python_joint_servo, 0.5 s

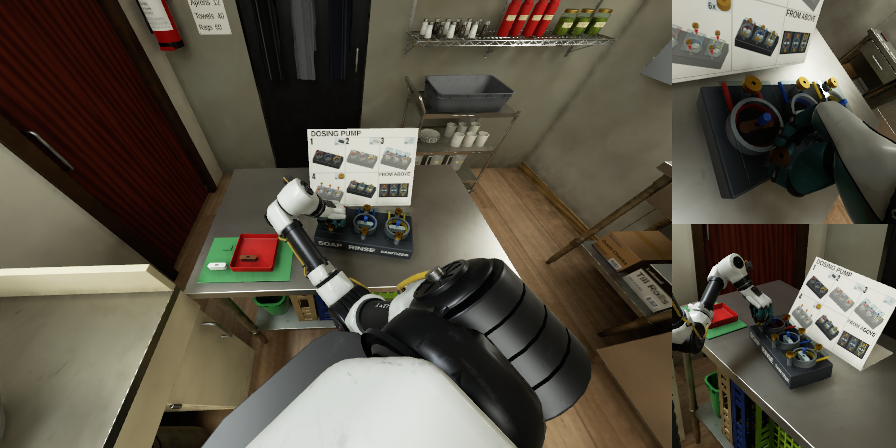R joints 19 2 93 -38 -112 82, 428 -346 105, 0 0 -100, -13 -99 -1, 18, tips 16 30 124, 24 63 125, 6 63 125, -10 40 63, -21 39 57. Torso joints 444. Base. Head -40 50. Camera 52 -53 682, 49 -41 -77, -64 -77 0
arm.servo_j([0.340, 0.030, 1.631, -0.667, -1.960, 1.427])
arm.gripper.move(0.018)
arm.move_thumb(0.016, 0.030, 0.124)
arm.move_index(0.024, 0.063, 0.125)
arm.move_middle(0.006, 0.063, 0.125)
arm.move_ring(-0.010, 0.040, 0.063)
arm.move_little(-0.021, 0.039, 0.057)
torso.move(0.444)
base.move(0.000, 0.000, 0.000)
head.move(-0.698, 0.872)

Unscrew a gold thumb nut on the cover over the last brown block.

arm.servo_j([0.073, 0.233, 2.012, -0.182, -1.580, 0.687])
arm.gripper.move(0.003)
arm.move_thumb(0.017, 0.052, 0.116)
arm.move_index(0.022, 0.052, 0.122)
arm.move_middle(0.005, 0.052, 0.120)
arm.move_ring(-0.009, 0.041, 0.058)
arm.move_little(-0.021, 0.040, 0.054)
